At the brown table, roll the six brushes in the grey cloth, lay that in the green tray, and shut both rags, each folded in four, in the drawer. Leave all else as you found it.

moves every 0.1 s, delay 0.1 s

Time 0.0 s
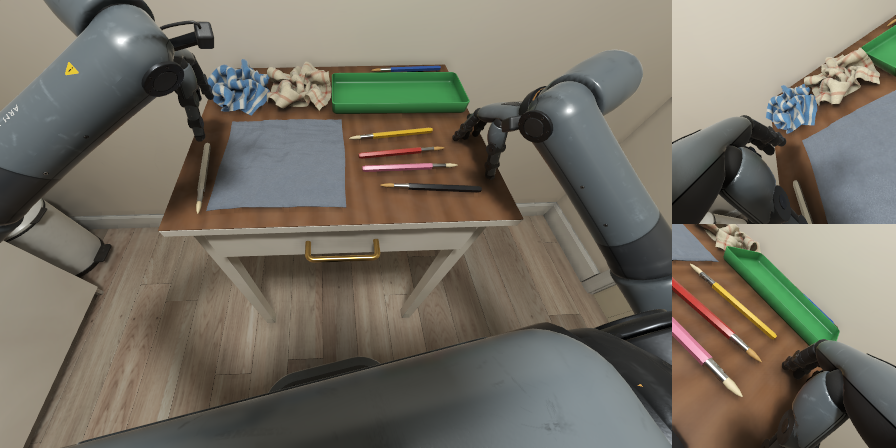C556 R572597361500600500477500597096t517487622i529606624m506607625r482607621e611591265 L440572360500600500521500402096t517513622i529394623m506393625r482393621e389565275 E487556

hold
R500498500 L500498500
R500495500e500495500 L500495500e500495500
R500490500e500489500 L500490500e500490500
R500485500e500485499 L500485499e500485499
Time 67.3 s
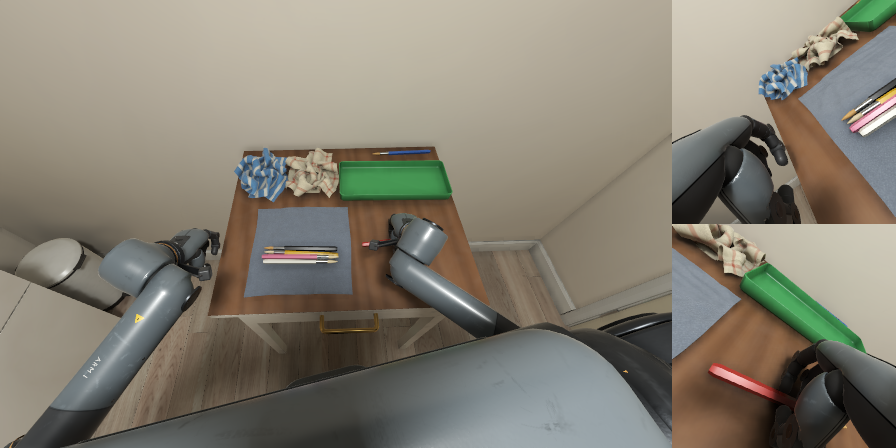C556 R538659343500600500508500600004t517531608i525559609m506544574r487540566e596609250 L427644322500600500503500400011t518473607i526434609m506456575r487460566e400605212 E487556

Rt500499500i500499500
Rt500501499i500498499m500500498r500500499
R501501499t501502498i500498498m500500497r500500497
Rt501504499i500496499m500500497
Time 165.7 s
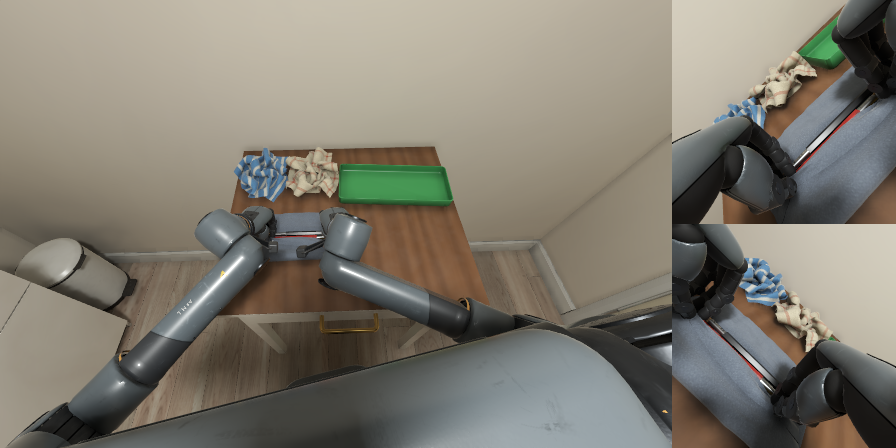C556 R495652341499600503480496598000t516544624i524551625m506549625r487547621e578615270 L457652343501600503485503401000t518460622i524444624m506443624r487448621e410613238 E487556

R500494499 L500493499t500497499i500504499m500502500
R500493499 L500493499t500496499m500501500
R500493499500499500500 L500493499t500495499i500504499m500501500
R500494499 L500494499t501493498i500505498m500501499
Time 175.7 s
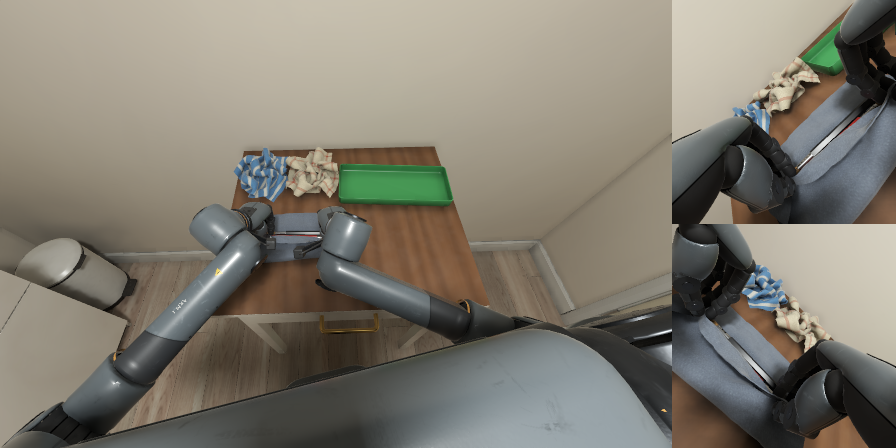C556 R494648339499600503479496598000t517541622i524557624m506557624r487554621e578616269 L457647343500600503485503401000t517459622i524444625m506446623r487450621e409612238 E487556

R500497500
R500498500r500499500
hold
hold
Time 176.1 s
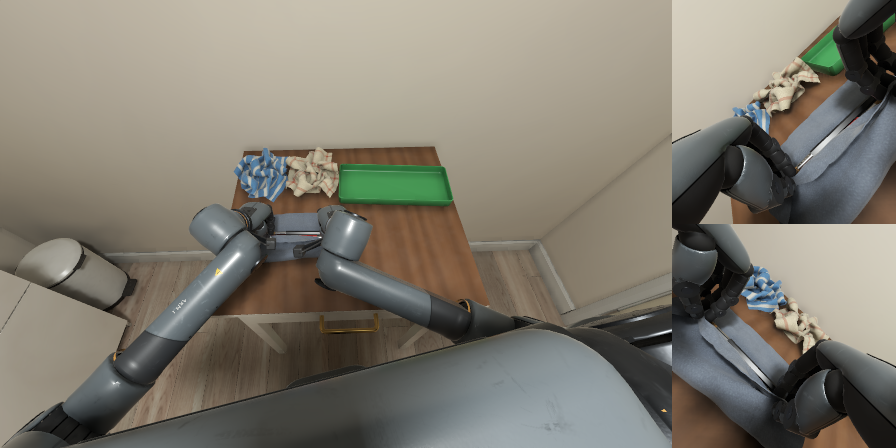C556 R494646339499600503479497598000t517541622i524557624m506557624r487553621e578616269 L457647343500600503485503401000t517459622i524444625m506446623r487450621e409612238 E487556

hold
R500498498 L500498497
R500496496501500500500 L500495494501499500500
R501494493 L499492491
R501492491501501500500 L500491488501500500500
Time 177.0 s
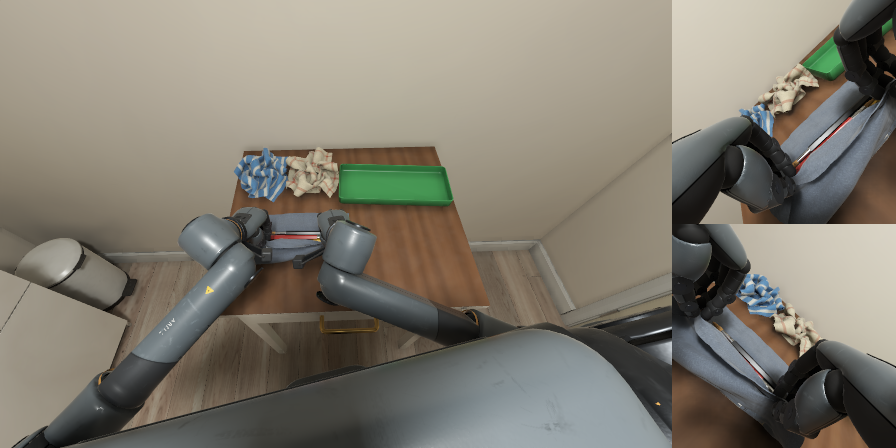C556 R495642332498600508479492597000t517541622i524557624m506557624r487553621e580616265 L457642335501600507486507401000t517459622i524444625m506446623r487450621e408612232 E487556

R500500485505499501500 L500498481504502499500
R500501485505499501500 L500499481505501500500
R501502486504499501500e510497491 L500500482505501500500
R501503486504498501500 L501501482504502499500
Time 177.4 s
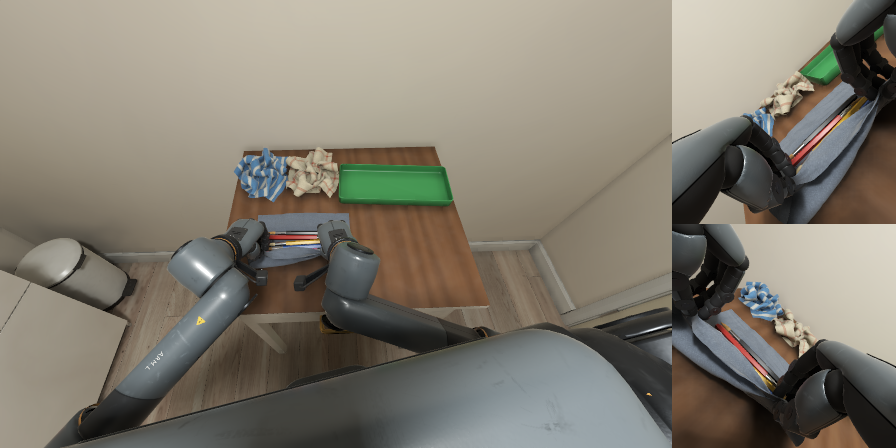C556 R495642327497599514478486596000t517541622i524557624m506557624r487553621e583615260 L457641328502599513484513402000t517459622i524444625m506446623r487450621e406611221 E487556

R501503486505498501500 L501503482505502499500
R501504485506499501500 L500505482506501499500
R500505485506499502500 L500506482506501499500
R500506486506499502500 L500507482506501499500
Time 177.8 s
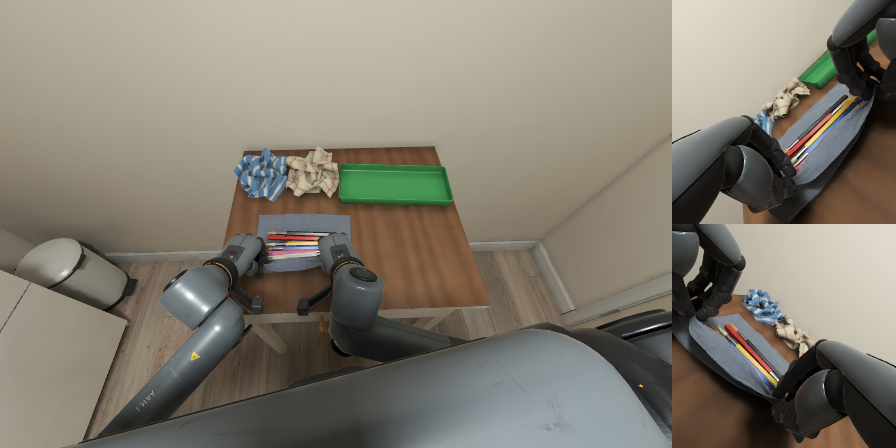C556 R495644320494597522476477594000t517541622i524557624m506557624r487553621e587614255 L457642319504598522482522404000t517458622i524444625m506446623r487450621e406609209 E487556

R501507486506498501500 L500508483507502498500
R501508487506498501500 L500509483507502498500
R500509490505499501500 L501511485505501499500
R500510494504500501500 L501512489504501500500
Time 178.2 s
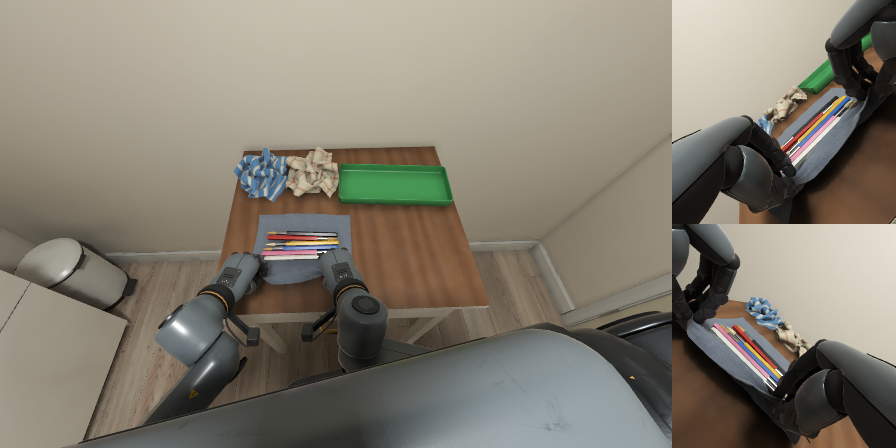C556 R495647314492595531474468591000t517541622i524557624m506557624r487553621e591611250 L457646312507595531481532407000t517458622i524444625m506446623r487450621e409605196 E487556

R501510497 L500513495
R501510499 L500511499
R500507500 L500508500
R500504501 L500505500
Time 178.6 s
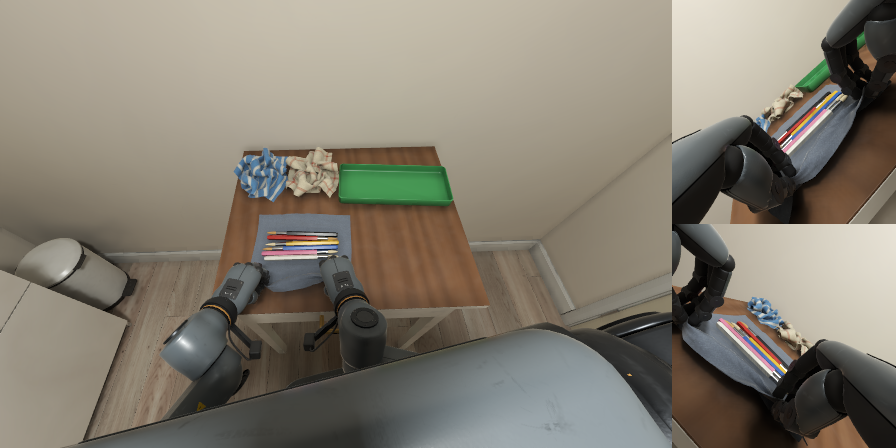C556 R496651313491594533475465590000t517541622i524557624m506557624r487553621e592611248 L457651310507594534480534408000t517458622i524444625m506446623r487450621e413605191 E487556

L499503499
R500500500
L500500500
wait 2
R499499501499500500500 L500499501
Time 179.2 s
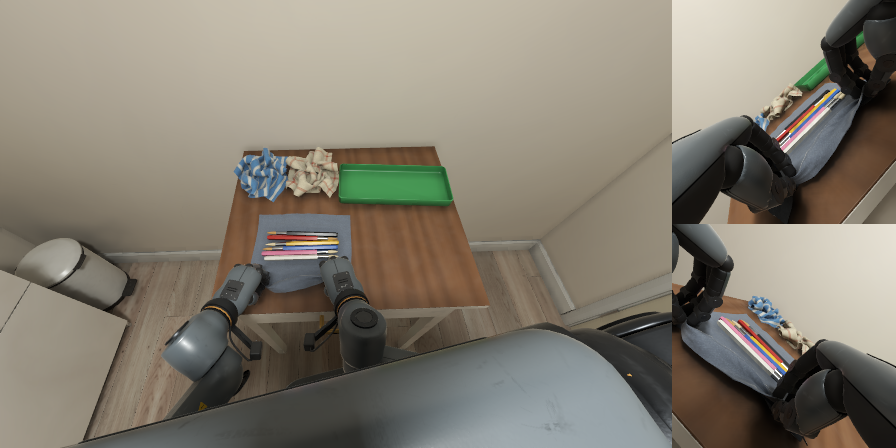C556 R496652313491594533475466590000t517541622i524557624m506557624r487553621e592611248 L457652310507594533480534408000t517458622i524444625m506446623r487450621e414605190 E487556

R499497502498500500500 L500497502499499500500
R500495503497500500500e499501506 L500495504497499500500
R500494505496501499500e498502507 L500493506496499500500
R500493506495501498500 L500490508495499501500e486501518
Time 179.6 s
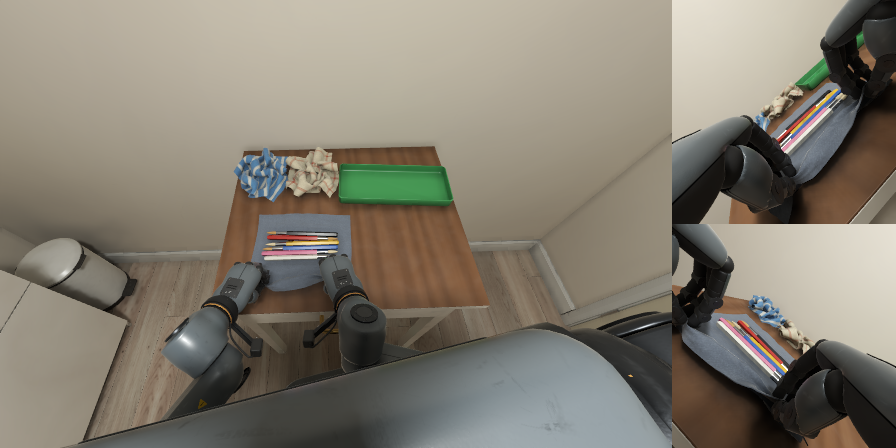C556 R495651314491595531475467591000t517541622i524557624m506557624r487553621e592611249 L457651311506594532481533408000t517458622i524444625m506446623r487450621e412606192 E487556

R499491507494501498500 L500488508494499501500
R499490508494501499500 L500489508494499501500
R500490508494502499500 L500488510494499501500
R500491508494502498500 L500488510493499501500
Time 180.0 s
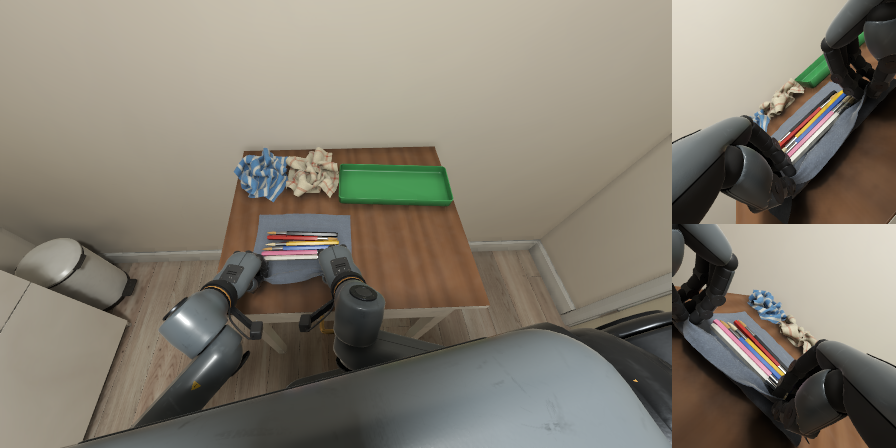C556 R495647317494597523476476594000t517541622i524557624m506557624r487553621e589613252 L457646314505597524482524405000t517458622i524444625m506446623r487450621e407606200 E487556

R499490509494501498500 L500488510494499501500
R499491509494501499500 L499490511494499501500
R500492510494501499500 L500490512494498501500
R500492510494501499500 L500489511495498501500
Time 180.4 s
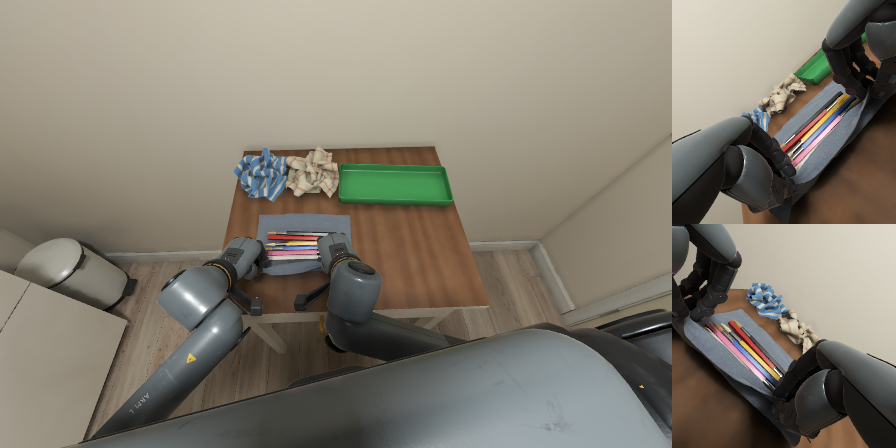C556 R495643320496599514477485596000t517541622i524557624m506557624r487553621e585615256 L457642318503599514483515403000t517459622i524444625m506446623r487450621e405608211 E487556

R500492510495501499500 L500490511495499501500
R500493510495501498500 L500490512495499501500
R499493510495501498500 L500490513494499501500
R499493510495501499500 L500491512494499501500
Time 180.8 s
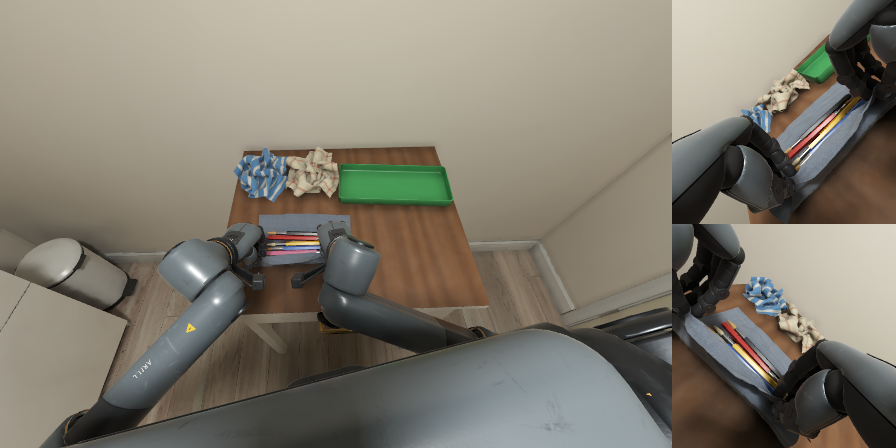C556 R495640324499600506478494597000t517541622i524557624m506557624r487553621e580616260 L457637323501600506485506401000t517459622i524444625m506446623r487450621e405610221 E487556

R499492510495501499500 L500491512495499500500
R500493509495501499500 L500491510496500500500
R500493507497500499500 L499493508497500501500
R499495505498500500500 L499494507498500501500
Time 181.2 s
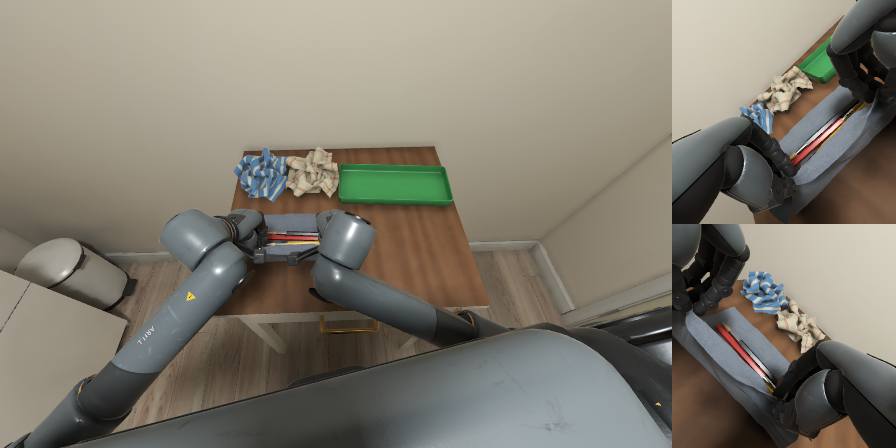C556 R495637328500600498480502598000t517541622i524557624m506557624r487553621e575617265 L457633328500600498485498401000t517459622i524444625m506446623r487450621e405611231 E487556

R499496504498500500500 L500495506498500500500
R500497504 L501497503
R500498502499500500500 L500498502
hold
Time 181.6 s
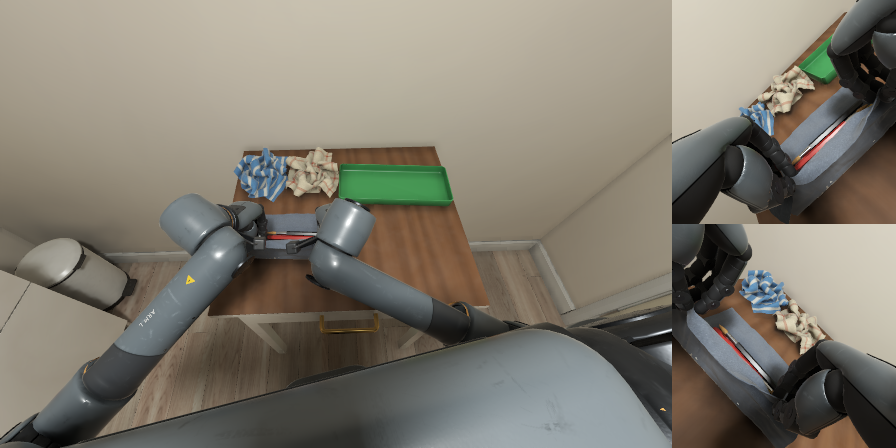C556 R495635330501600495480505598000t517541622i524557624m506557624r487553621e573617268 L457631330500600495485495401000t517459622i524444625m506446623r487450621e406611236 E487556

hold
hold
hold
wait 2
R501501499501500500500 L500501498
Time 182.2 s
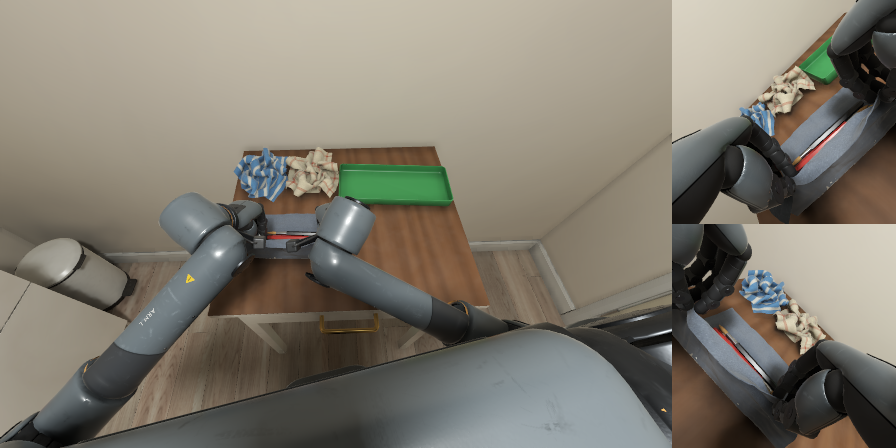C556 R495635331501600495480505598000t517541622i524557624m506557624r487553621e573617268 L457631330500600496485496401000t517459622i524444625m506446623r487450621e406611236 E487556

R501502497502500500500 L500502496501500500500
R500504494503500500500 L500504493502500500500
R500505491503500501500 L500506491503500500500
R501506489504500501500 L501508488504500499500
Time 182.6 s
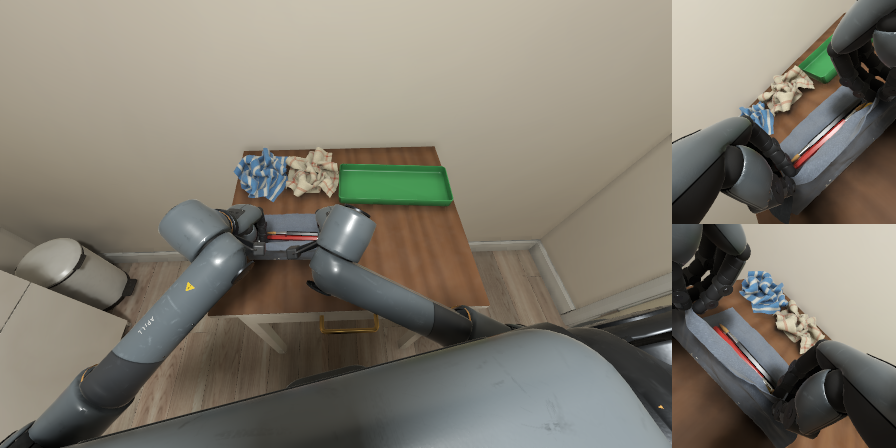C556 R495636329501600498480502598000t517541622i524557624m506557624r487553621e575617266 L456633328500600497486497401000t517459622i524444625m506446623r487450621e406611234 E487556

R501507488505500501500e513498490 L501509487505500499500
R501508488506500501500 L500509487505501500500
R502508488506499501500 L500509487505501500500e496496475
R501509488506498501500 L501510486506501499500e496494473
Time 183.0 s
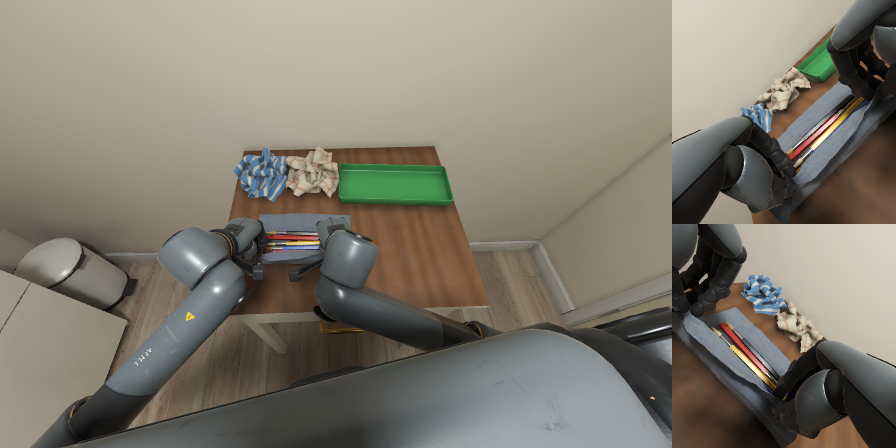C556 R495639324499600506479494598000t517541622i524557624m506557624r487553621e579617262 L457636323501600505485505401000t517459622i524444625m506446623r487450621e405611224 E487556

R500509488506498501500 L501511486507502499500e498494471
R501509488506499502500 L500510486507502499500
R501509488506499502500 L500510486506502499500
R501509489507498501500 L500511487506502499500
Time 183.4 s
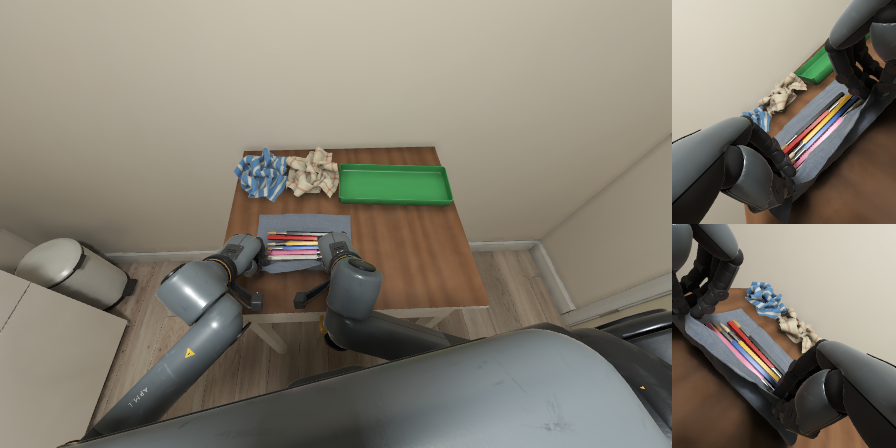C556 R495643320497599514478486596000t517541622i524557624m506557624r487553621e585615256 L457641318502599513483514402000t517459622i524444625m506446623r487450621e404608212 E487556

R501509489507498501500 L500512487507502499500
R500510489506498502500 L500512488507501498500
R501510490506499502500 L500512490506501498500
R501510492506499501500 L500513492505501499500
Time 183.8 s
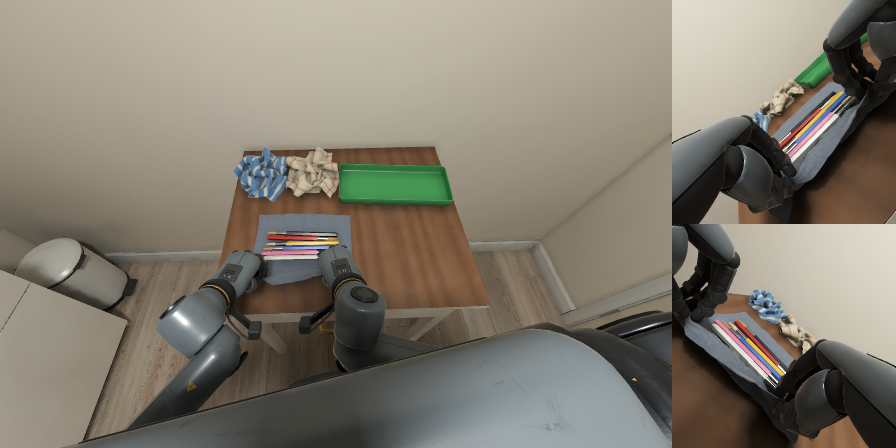C556 R495647315494597523475476594000t517541622i524557624m506557624r487553621e589613251 L457645313505597523481524405000t517458622i524444625m506446623r487450621e406605200 E487556

R501510494505499501500 L500513493505501499500
R500510494504499501500 L500511494505501499500
R500507495503499501500 L500508496
R500504497502499501500 L500506497502500500500
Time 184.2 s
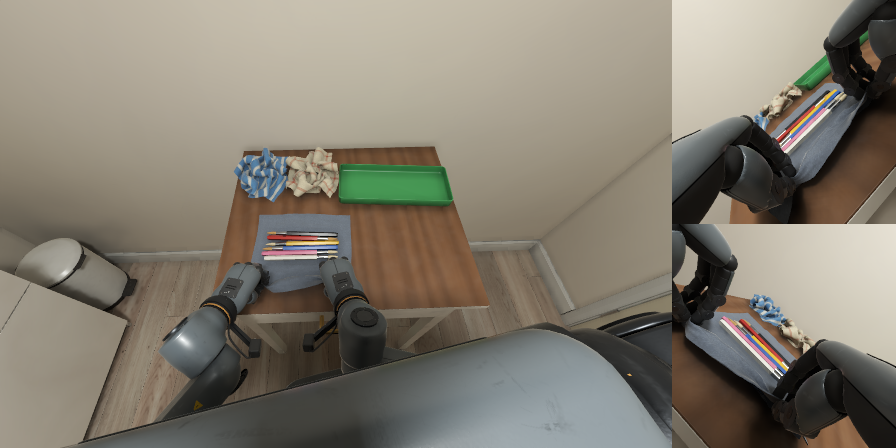C556 R496651312492595531474468591000t517541622i524557624m506557624r487553621e592611248 L457651310507595531480532407000t517458622i524444625m506446623r487450621e410604192 E487556

R500503499 L500504498
R500502500501500500500 L500502499501500500500
hold
hold
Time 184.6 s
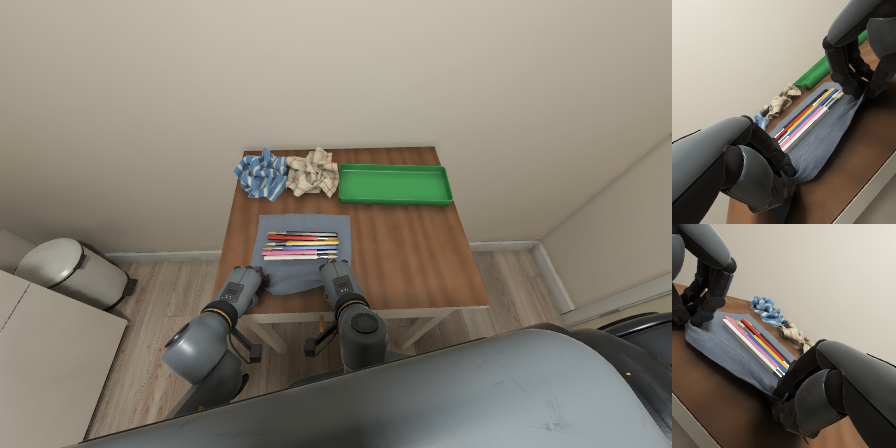C556 R496652311491594533474466590000t517541622i524557624m506557624r487553621e592611247 L457652309507594533480534408000t517458622i524444625m506446623r487450621e412604190 E487556

hold
R500498500t500499500i500501500m500501500r500502500 L500498501t501494498i500506498m500499500r500498500
R500497500t500492501i501507501m500507500r499509501 L500497501t501504500i500497499m500492501r499491501
Rt499483501i501513501m500513500r499514500 L500498500t500516501i501487500m500485501r498483501
Rt499483502i501513501m500513501r499516500 Lt500520501i501484500m500485501r498481500
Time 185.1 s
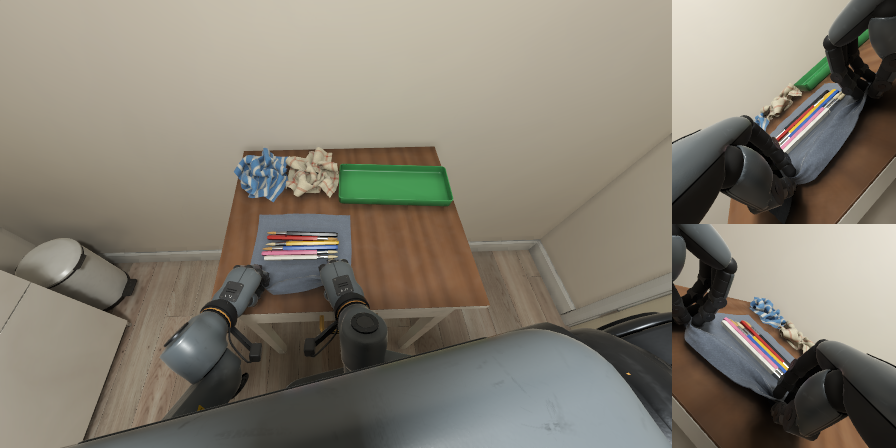C556 R495652311491594533474466590008t517536623i525561624m506561624r486559622e592611247 L457651309507594533480534408001t517460622i524443624m506441624r487444622e412604190 E487556

Rt500488501r499509499 Lt500515501m500490501r499488499
Rm500504500r499506500 Lm500495500r499494499
Rr500502500
hold
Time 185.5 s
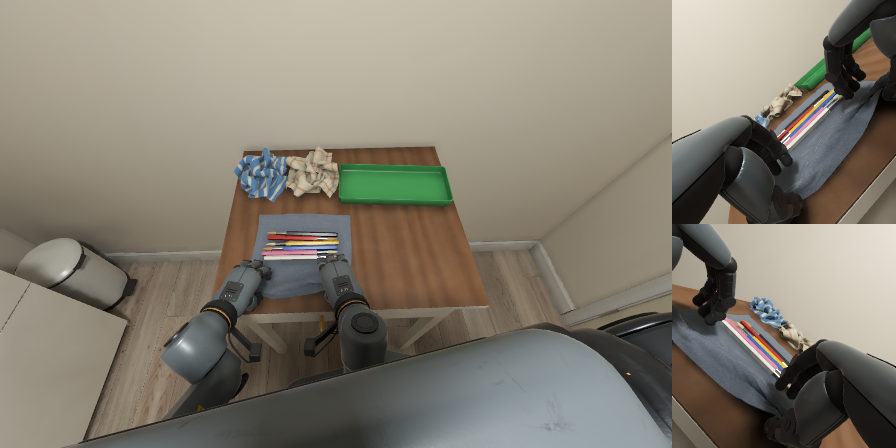C556 R495652311491594533474466590033t517522624i526572625m506572625r485572621e592611247 L457651309507594533480534408033t517478623i526428624m506428625r485428621e412604190 E487556

Rt500501500i500499500m500499500
R501496499t500498500i500502500m500502500r500502500 L500496499t500502500i500498500m500498500r500498500
R501490498 L500490498
R501484498r500502500 L500484498500501500500
R501479499499498500500e503498504 L499479500499502500500
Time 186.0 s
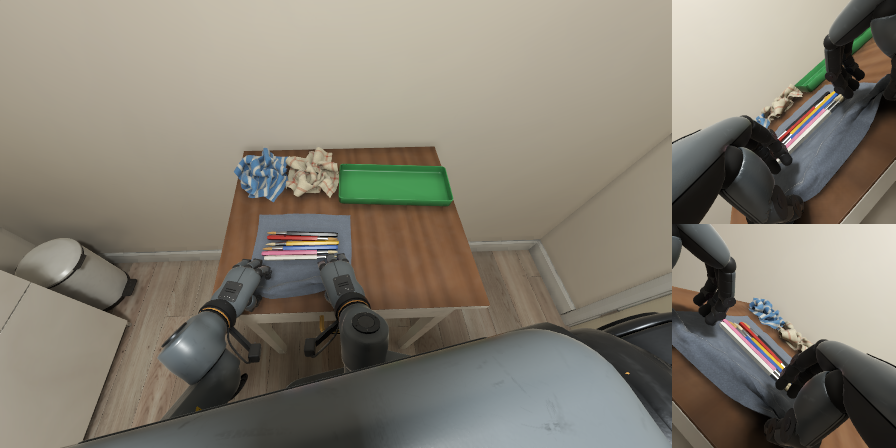C556 R496650311491594533474466590035t517521624i526573625m506573625r485573621e593610247 L457650309507594533480534408036t517479623i526427624m506427624r485427621e411603190 E487556

R502482506498494499500 L498481507498506501500
R503489517496489497500 L496488518497511502500
R504494524495486496500 L495494525495514502500
R505496526495485497500 L495497527495515503500
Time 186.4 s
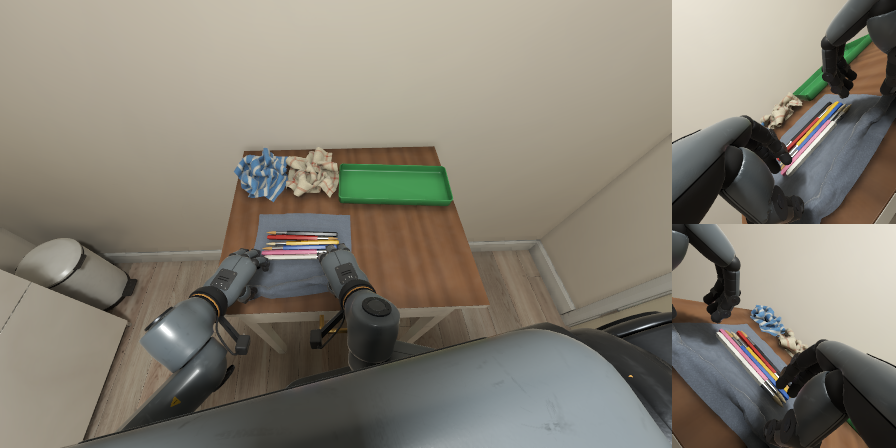C556 R496643313490595530468468589038t517520624i526574625m506574625r485574621e596608252 L457642311508595531474532409037t517480623i526426624m506426624r485426621e400600199 E487556

R506497525495486497500 L495497526495515503500
R506496524495486497500e516478536 L495496525495515502500
R505496524495485497500e515474538 L494496525495515502500
R505496525495485497500e513472536 L494496526495515502500
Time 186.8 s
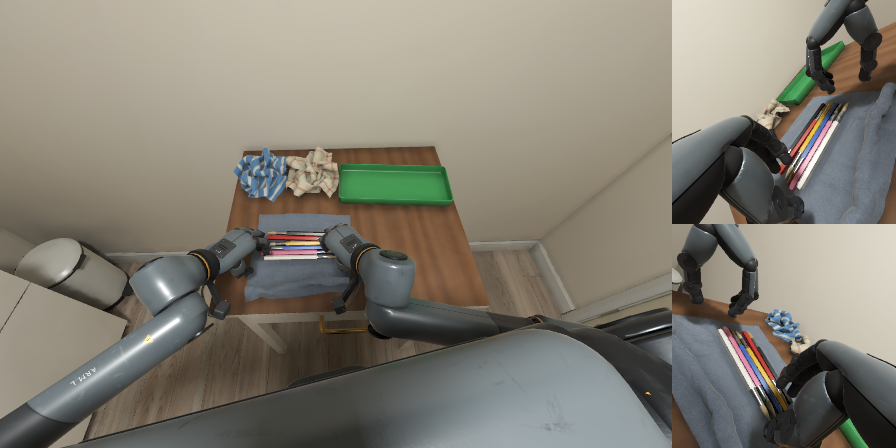C556 R499641324490598520445478581038t517520624i526574625m506574625r485574621e603600266 L454641322510597520450522416037t517480623i526426624m506426624r485426621e384590221 E487556

R505497525495485497500e510471535 L494497526495514502500
R505497525495486497500e507469534 L495497526495514503500
R504498524495485498500e504470532 L496497525495515502500
R503500522496485498500e501472529 L497499523496515502500
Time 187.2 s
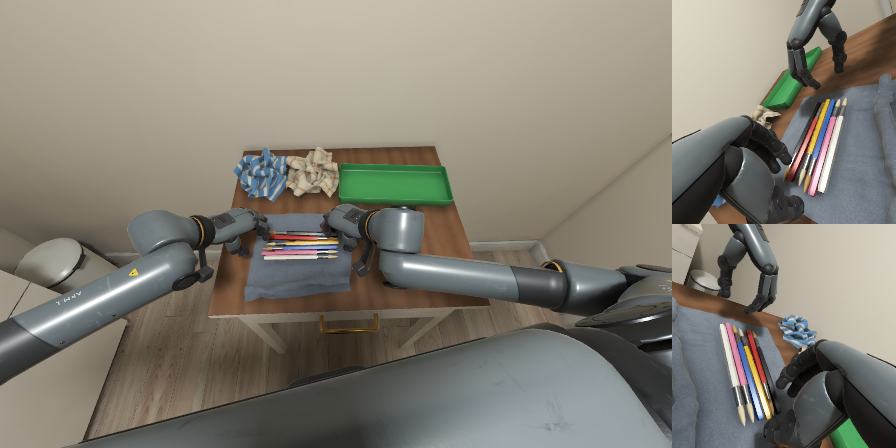C556 R501640335491599510427487567038t517520624i526574625m506574625r485574621e607588282 L451640333508599511432514428037t517480623i526426624m506426624r485426621e378577241 E487556

R501502521498485498500 L499502522498515501500
R499504520499485499500 L500503521499516501500
R499505519499485499500 L501505519499516501500
R499505518499484499500 L501505520499516501500
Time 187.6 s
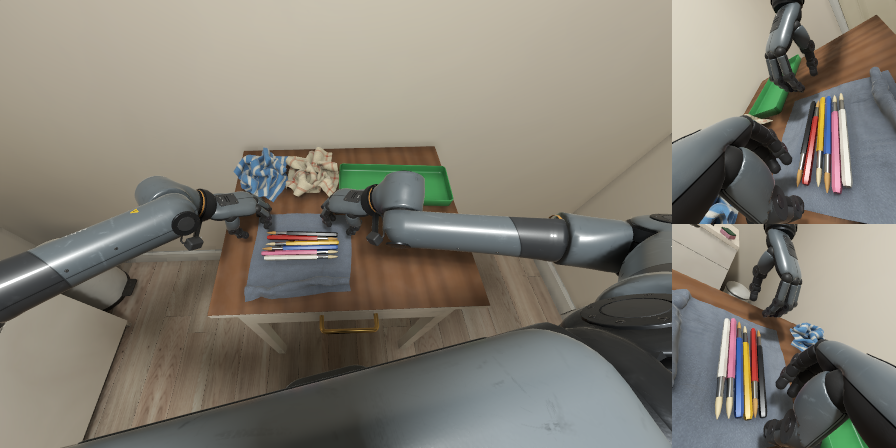C556 R502641344493600505413491549038t517520624i526574625m506574625r485574621e606577293 L450641343508600505416509446037t517480623i526426624m506426624r485426621e380572256 E487556

R500505519499484499500 L501504520500516501500
R500505519499484499500 L501504520500516501500
R499504519499484498500 L500505520499515502500
R499504519499484498500 L500505520499515502500
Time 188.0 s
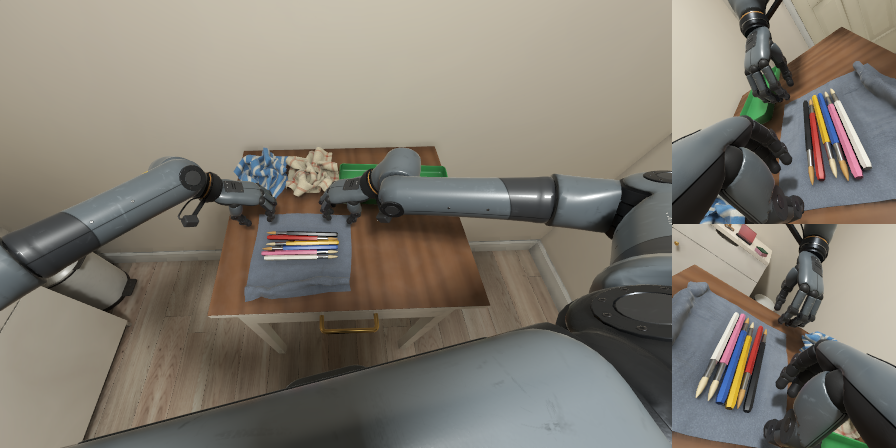C556 R502643353493600502404493527038t517520624i526574625m506574625r485574621e602568304 L451643352507600503406507468037t517480623i526426624m506426624r485426621e387574268 E487556

R499504516499486499500 L501505518500514501500
R499503513500488500500 L501504515500512501500
R499502509500491500500 L500502510500509501500
R500501505500494499500 L500501506500505501500
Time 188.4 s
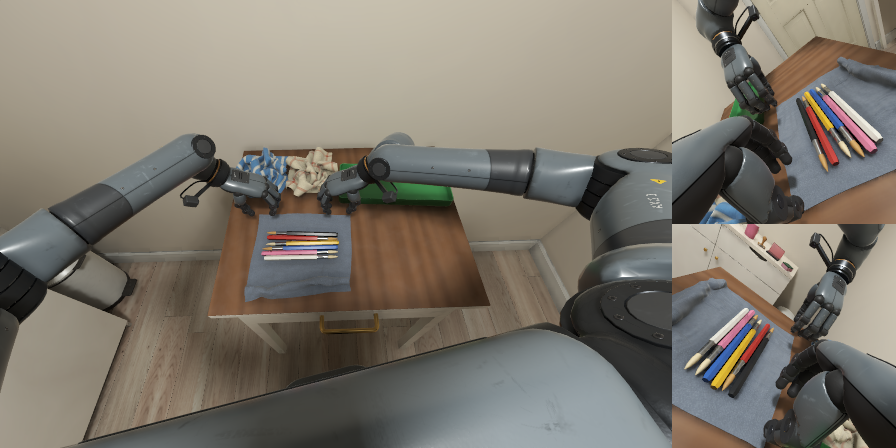C556 R502645360495600501400495506038t517520624i526574625m506574625r485574621e595567310 L451645360505600500401505488037t517480623i526426624m506426624r485426621e397576278 E487556

R499500503 L500501503500503500500
L500500501
R500500500500500500500
hold
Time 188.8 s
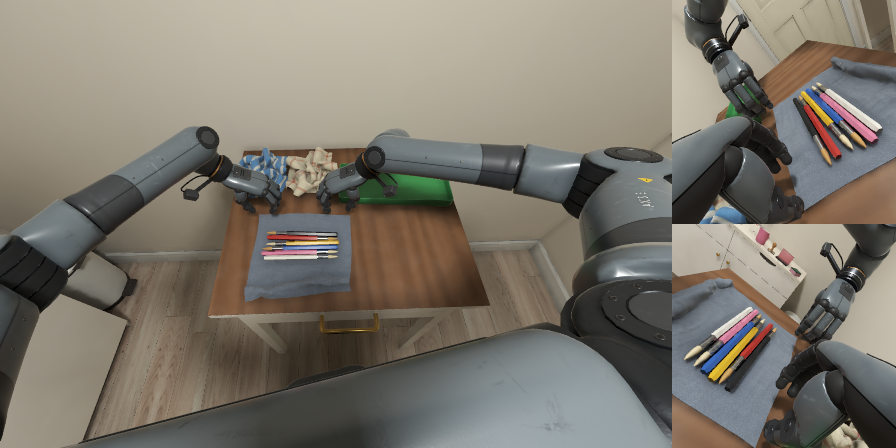C556 R501645362496600500400496501038t517520624i526574625m506574625r485574621e592568312 L451646362505600500400505494037t517480623i526426624m506426624r485426621e401576281 E487556

hold
R501501499 L500501500
R501503499 L501503500e501498502
R501506499 L502506500
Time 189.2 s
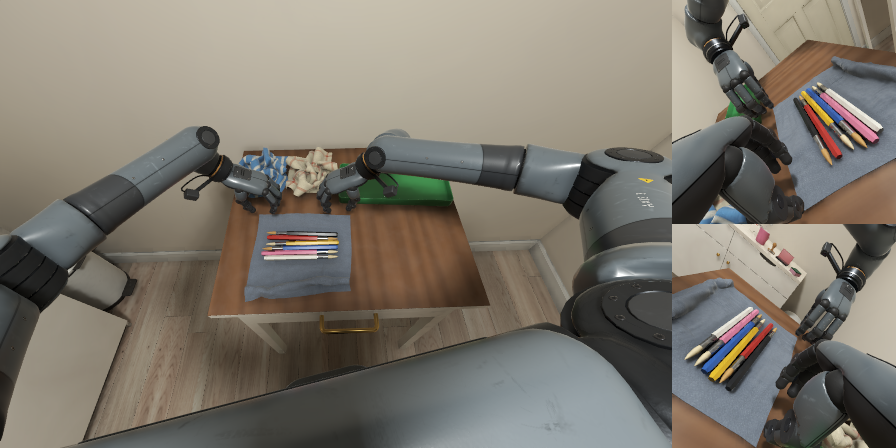C556 R502646362496600500400496501038t517520624i526574625m506574625r485574621e592568312 L451646362505600500400505494037t517480623i526426624m506426624r485426621e401576282 E487556

R502509498 L503509500
R502511497 L504511500500500501500
R502511496 L504511500
R502510496 L504510500
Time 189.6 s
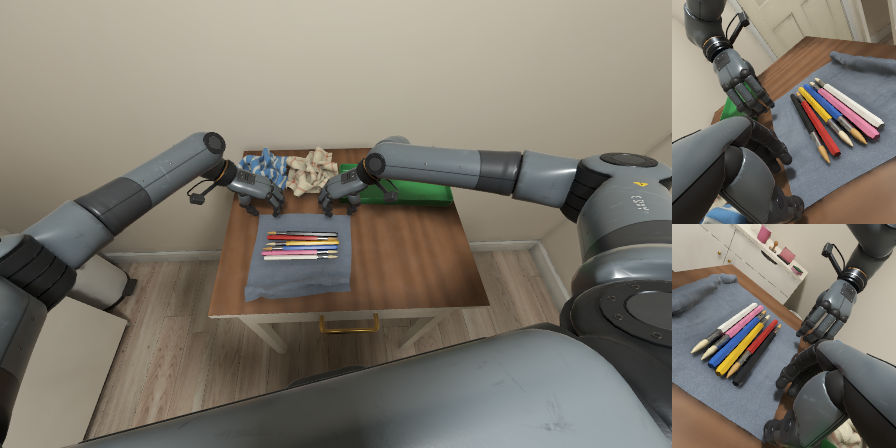C556 R502650361496600500400496501038t517520624i526574625m506574625r485574621e592570311 L452650362504600500400504494037t517480623i526426624m506426624r485426621e402577282 E487556

R502508497 L502508500
R501506498e499500501 L502506500
R501504499 L502504500500499500500
R501502500
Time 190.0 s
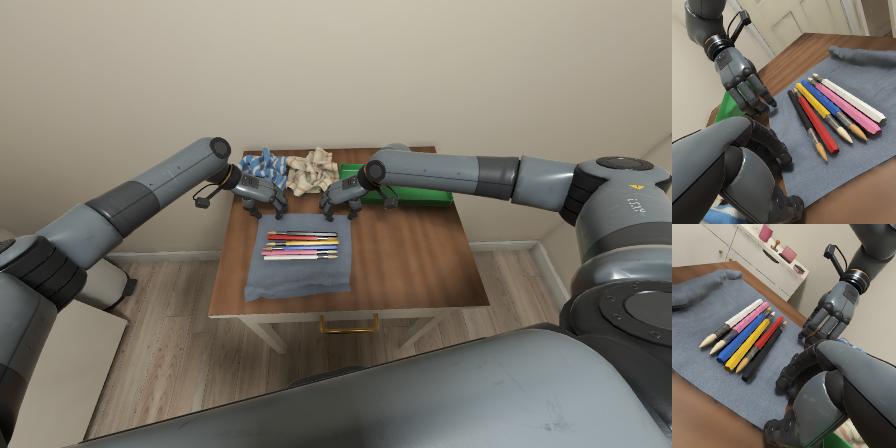C556 R503653360496600500400496501038t517520624i526574625m506574625r485574621e592571311 L453653362504600500400504494037t517480623i526426624m506426624r485426621e404579283 E487556

R500501500
L500500499
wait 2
R500500500 L500501500
R500502500 L500502500
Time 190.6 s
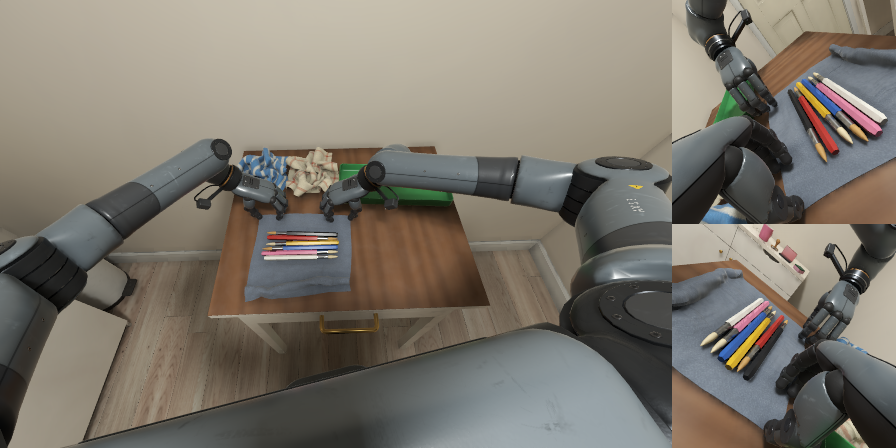C556 R503654360496600500400496501038t517520624i526574625m506574625r485574621e592571311 L453654362504600500400504493037t517480623i526426624m506426624r485426621e404579283 E487556

R500503500 L500503500
R500503500 L500503500
R500503500 L500503500
R500504500
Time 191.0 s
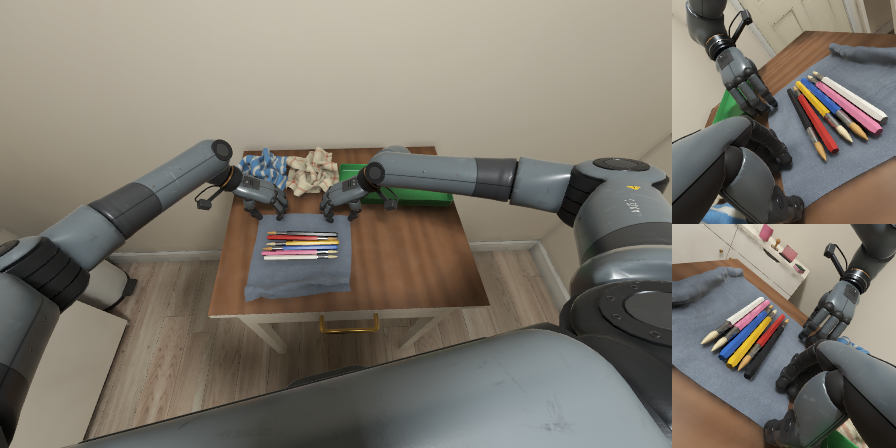C556 R503655360496600500400496501038t517520624i526574625m506574625r485574621e592572311 L453654362504600500400504493037t517480623i526426624m506426624r485426621e405579283 E487556

R500505500
L500504500
R500505500499499500500
R500504500
